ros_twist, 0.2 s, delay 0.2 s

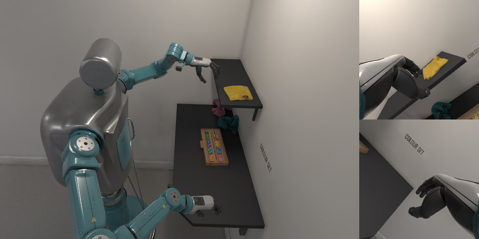R 514 -260 123, 33 6 -94, 93 16 34, 42, tips 15 18 124, 21 75 125, 4 75 125. L 531 280 442, 46 0 -89, -89 0 -46, 47, tips 15 -16 124, 21 -78 126, 4 -79 125. Base. Camera 384 -734 961, 0 79 -61, 100 2 3

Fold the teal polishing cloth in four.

right_twist: {linear: {x: 0.000, y: 0.000, z: 0.000}, angular: {x: 0.00, y: 0.00, z: 0.00}}
right_gripper: {position: 0.042}
right_thumb: {thumb_x: 0.000, thumb_y: 0.000, thumb_z: 0.000}
right_index: {index_x: 0.000, index_y: 0.000, index_z: 0.000}
right_middle: {middle_x: 0.000, middle_y: 0.000, middle_z: 0.000}
left_twist: {linear: {x: -0.020, y: 0.064, z: -0.134}, angular: {x: -0.02, y: 0.03, z: 0.05}}
left_gripper: {position: 0.046}
left_thumb: {thumb_x: 0.000, thumb_y: 0.028, thumb_z: 0.005}
left_index: {index_x: 0.000, index_y: -0.016, index_z: 0.000}
left_middle: {middle_x: 0.000, middle_y: 0.000, middle_z: 0.000}
cmd_vel: {linear: {x: 0.000, y: 0.000}, angular: {z: 0.00}}
